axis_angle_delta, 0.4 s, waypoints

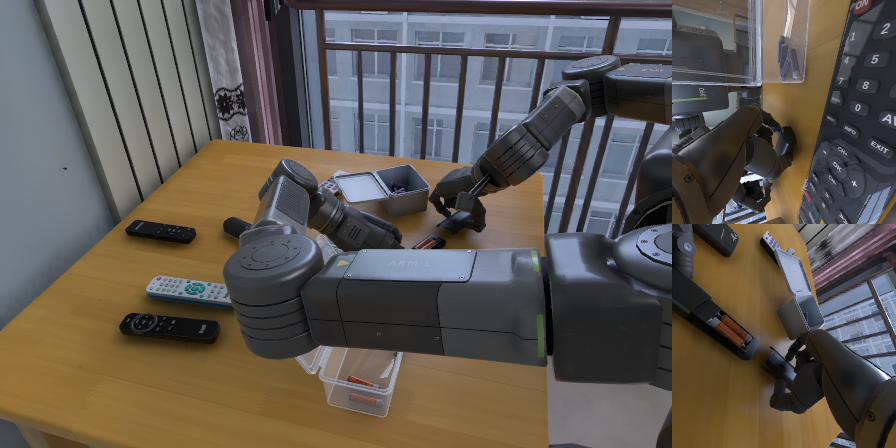R 434 -127 11, -1 -24 -97, 100 -9 2, 20, tips 17 22 107, 17 70 108, 6 44 65, -9 40 59, -21 40 53. L 453 54 11, -7 -64 -76, 99 -11 0, 13, tips 13 -33 122, 14 -77 123, 6 -45 63, -10 -43 56, -22 -42 51. Base. Camera 51 588 573, 57 -58 -58, -74 -67 -5

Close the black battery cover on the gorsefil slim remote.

right position: 0.4 4.7 1.7; rotation: 0.19 -0.11 0.98 0.5; gripper: 1.7; thumb: -0.1 0.1 -0.1; index: 0.0 -0.3 -0.1; middle: 0.0 0.0 0.2; ring: -0.1 0.2 0.0; little: 0.0 0.0 0.1
left position: -0.1 0.0 -0.5; rotation: 0.76 -0.63 -0.15 0.4; gripper: 0.0; thumb: 0.7 -3.9 -2.1; index: 1.2 5.7 -2.9; middle: 0.0 0.0 0.0; ring: 0.0 0.1 0.0; little: 0.0 0.0 0.0
base: 0.0 0.0 0.0
